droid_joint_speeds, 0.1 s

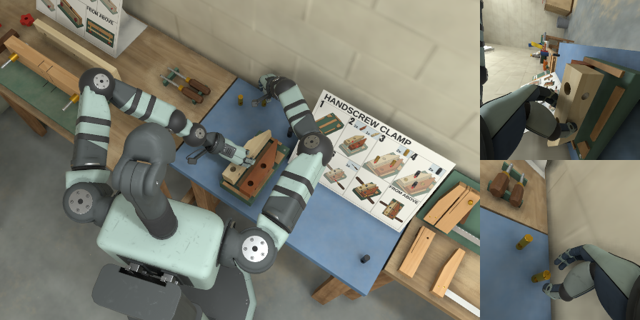R joints 98 20 67 64 38 -5 -72, 662 -92 925, 1 0 -100, 84 54 1, 38, tips 13 14 104, 20 64 105, 5 64 105, -8 34 56. L joints 110 20 54 120 3 11 -117, 398 -92 952, 43 -29 -85, 34 93 -14, 34, tips 13 -15 104, 20 -62 105, 5 -62 105, -8 -36 47. Torso joints 749. Base. Camera -152 -245 2215, 39 12 -91, 29 -96 0

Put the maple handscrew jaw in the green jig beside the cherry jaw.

[0.00, 0.01, 0.00, 0.02, 0.00, 0.01, 0.00, 0.53, 0.000, 0.000, 0.000, 0.000, 0.000, 0.000, 0.000, 0.000, 0.000, 0.000, 0.000, 0.000, -0.05, -0.03, -0.02, -0.01, -0.03, 0.04, -0.03, 0.75, 0.000, 0.000, 0.000, 0.000, 0.000, 0.000, 0.000, 0.000, 0.000, 0.000, 0.000, 0.000, 0.001, 0.000, 0.000, 0.00]
